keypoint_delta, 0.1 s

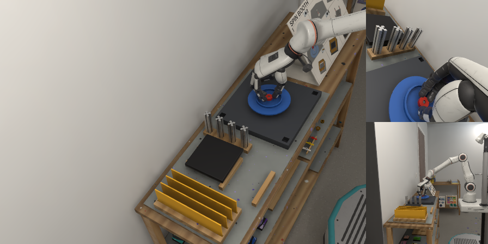R 167 1072 1059, 1 100 -2, -99 1 14, 17, tips 19 46 176, 34 84 178, 8 84 177, -14 58 83, -30 58 75. Base. Camera 1159, -11 74 67, 99 15 0

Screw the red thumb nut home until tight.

R500503497486499502516499505t506515496i498492498m500495498r499501497l500501498 B500500500
